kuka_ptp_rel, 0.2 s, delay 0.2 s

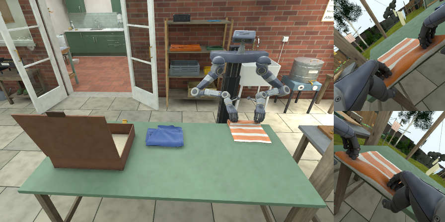R joints 69 39 -114 116 -2 -57 57, 449 -86 826, 25 16 -96, 95 15 27, 38, tips 15 21 124, 21 74 125, 4 74 125, -13 74 122, -28 76 110. L joints 67 48 -116 117 0 -55 64, 450 95 827, 24 -16 -96, -95 17 -27, 39, tips 15 -21 124, 21 -74 125, 5 -74 125, -12 -74 122, -28 -75 109. Torso joints 548. Base. Camera 1811 -606 1744, -85 -5 -52, -5 100 -2

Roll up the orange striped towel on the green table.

R: PTP_REL {A1 7.13, A2 -1.36, A3 -9.35, A4 -2.82, A5 -19.16, A6 5.71, A7 10.83}
R: GRIP(43.4)
R: SET_thumb({thumb_x -0.2, thumb_y -1.7, thumb_z 0.0})
R: SET_middle({middle_x 0.1, middle_y 1.7, middle_z 0.0})
R: SET_ring({ring_x 0.1, ring_y 1.6, ring_z -0.8})
R: SET_little({little_x -0.1, little_y 1.9, little_z 0.0})
L: PTP_REL {A1 8.45, A2 -3.12, A3 -8.90, A4 -2.71, A5 -19.86, A6 6.26, A7 9.03}
L: GRIP(44.0)
L: SET_thumb({thumb_x -0.1, thumb_y 1.7, thumb_z 0.0})
L: SET_little({little_x 0.1, little_y -1.9, little_z 0.0})
